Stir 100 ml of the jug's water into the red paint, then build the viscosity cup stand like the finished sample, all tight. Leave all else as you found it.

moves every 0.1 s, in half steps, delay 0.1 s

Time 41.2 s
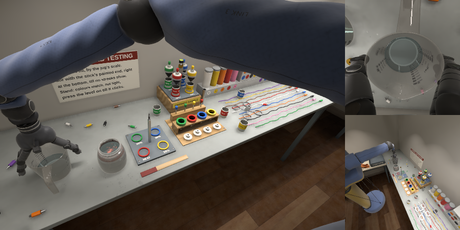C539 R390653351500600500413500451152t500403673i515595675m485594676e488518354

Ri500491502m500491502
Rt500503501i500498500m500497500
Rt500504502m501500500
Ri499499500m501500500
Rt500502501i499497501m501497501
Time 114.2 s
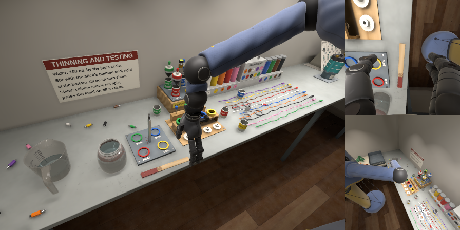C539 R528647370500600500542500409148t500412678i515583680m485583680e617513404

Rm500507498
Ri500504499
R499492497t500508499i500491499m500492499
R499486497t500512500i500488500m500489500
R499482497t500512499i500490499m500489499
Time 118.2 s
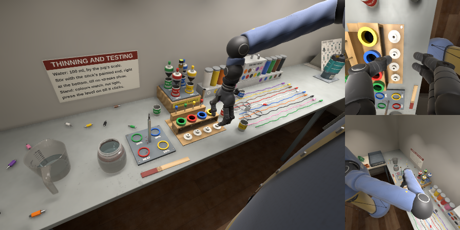C539 R578642419499600500543500410054t500461676i515537678m485537678e674511434

R619502537501496498500
R619504537501496498500
R620506535
R613508534501498498500
R600512529501498498500
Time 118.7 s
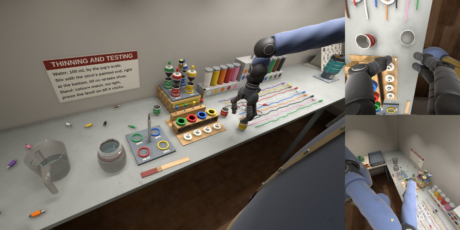C539 R610644429500600500546500411054t500461676i515537678m485537678e707515414

R561520517501498498500
R520524504
R498520499
R496510498
hold
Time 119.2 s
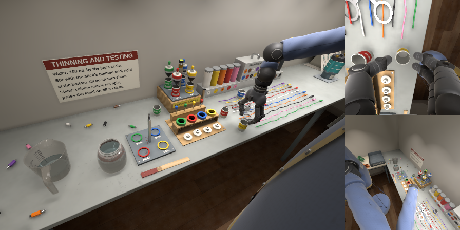C539 R618650432500600500547500412054t500461676i515537678m485537678e712518410

hold
hold
hold
R496498498
hold
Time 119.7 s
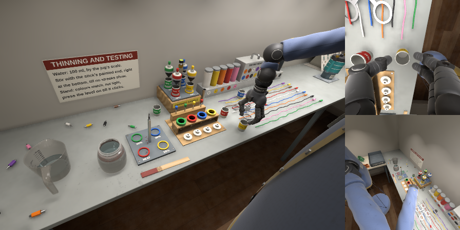C539 R618650432500600500547500412054t500461676i515537678m485537678e712518410

R497504496e504514497
R495516493e500518500
R493528492e492516507
R491538495e486510513
R496540495e487508511
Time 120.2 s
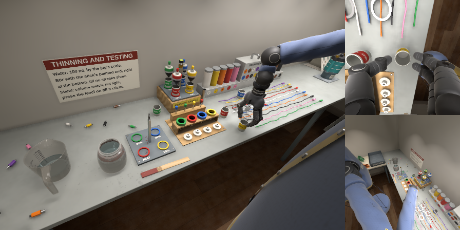C539 R617656431500600500547500412054t500461676i515537678m485537678e710521412

R497526496
R499512497
R500506496
R500502496
R499500497
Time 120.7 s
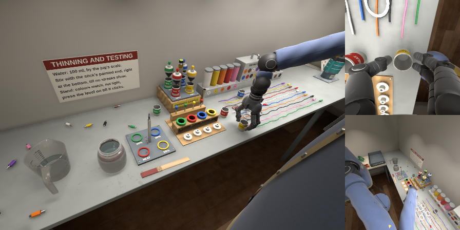C539 R617661431500600500547500412054t500461676i515537678m485537678e708521414

hold
hold
hold
Rt500505500i500495500m500496500
hold
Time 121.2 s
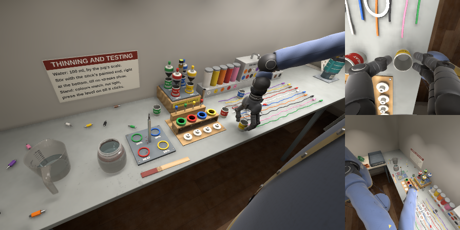C539 R616661431500600500547500412052t500462676i515536678m485537678e708521414

Rt500505500i500495500m500496500
Rt500505500i500495500m500496500
Rt500505500i500495500m500496500
Rt500504500i500495500m500496500
Rt500499500i500501500m500496500
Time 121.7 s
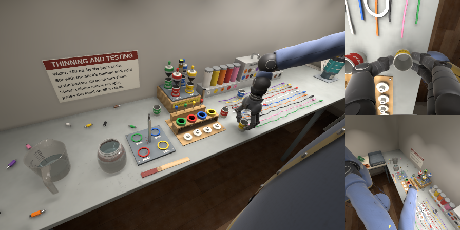C539 R616661431500600500547500412040t500468677i515531678m485530678e708521414

Ri500501500m500496501
Rt500502499i500498499m500501500
Rt500508498i500494499m500499499
Rt500511497i500492498m500496498
Ri500492498m500494498
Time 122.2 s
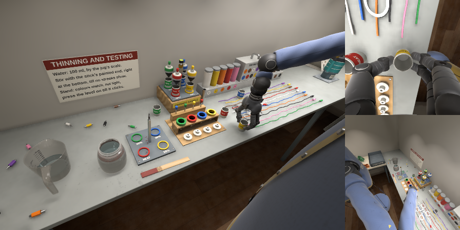C539 R616661431500600500547500412038t500470676i515530678m485530678e708521414

R494488494t500509498i500491498m500493499
R481474490
R451466481
R412468469500500500500
R384474458
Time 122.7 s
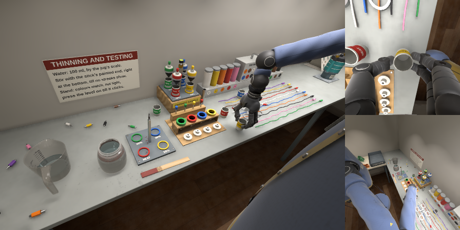C539 R606655427500600500547501412037t500470676i515530678m485529678e701521419

R377478454
R379478455e384486567
R382478454e378484562
R382478454e376490553
R381480452499500502500e378498545
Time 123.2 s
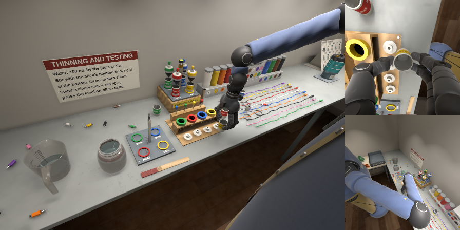C539 R575650416501600500547500412037t500470676i515530678m485529678e668518437

R380482453e372494540
R380486453e369500532
R379480455e368496526
R380486453e368500517
R380486453e370500509
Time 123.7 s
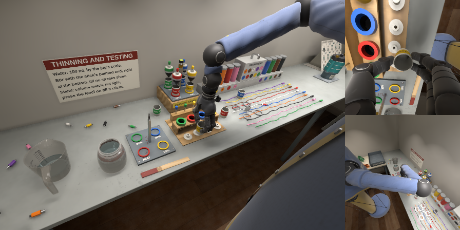C539 R543647405500600500547500412037t500470676i515530678m485529678e630517445

R380488453
R382490454
R382492454e378508491
R388502455e383508485
R401514460
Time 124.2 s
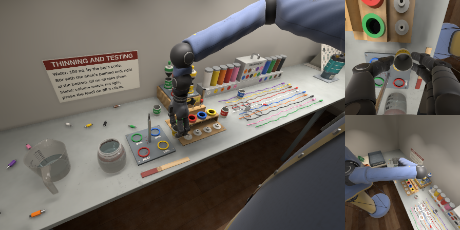C539 R511646394501600500547500412037t500470676i515530678m485529678e595518443

R429524471
R468528487
R495524497
R504514497
R501504498
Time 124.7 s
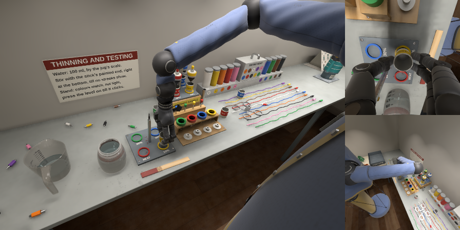C539 R502652390500600500547500412037t500470676i515530678m485529678e585523441

R499500497
hold
hold
hold
hold
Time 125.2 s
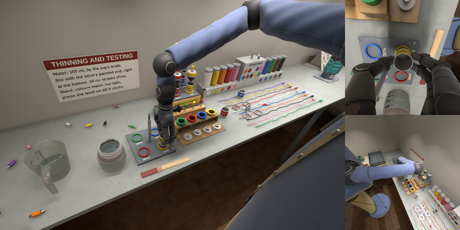C539 R502653390500600500547500412037t500470676i515530678m485529678e585523441

hold
R501496498
hold
hold
hold
